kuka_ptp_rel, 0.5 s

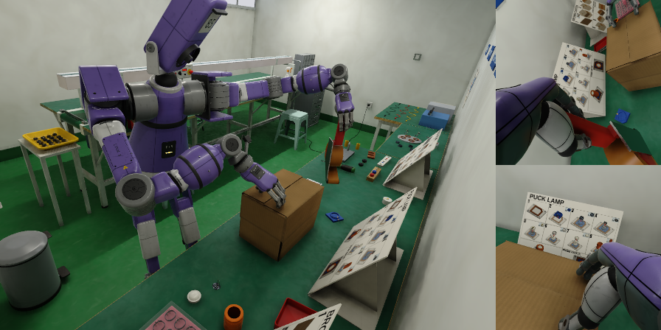R joints 74 4 -76 110 23 -80 86, 388 214 1012, -5 43 -90, 96 26 7, 73, tips 17 3 124, 21 91 126, 4 92 125, -11 92 121. L joints 116 104 -76 69 112 -87 -77, 296 651 1156, 15 20 -97, -77 64 1, 16, tips 16 -26 125, 22 -57 126, 4 -56 126, -12 -46 120. Torso joints 487. Base. Camera 956 -329 1522, -70 54 -46, 57 82 8

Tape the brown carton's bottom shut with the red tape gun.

R: GRIP(73.9)
L: PTP_REL {A1 0.16, A2 -5.75, A3 3.68, A4 -5.98, A5 5.43, A6 -15.71, A7 -11.31}
L: GRIP(0.2)
L: SET_thumb({thumb_x 1.9, thumb_y -1.1, thumb_z -0.3})
L: SET_middle({middle_x -0.2, middle_y 1.3, middle_z -0.9})
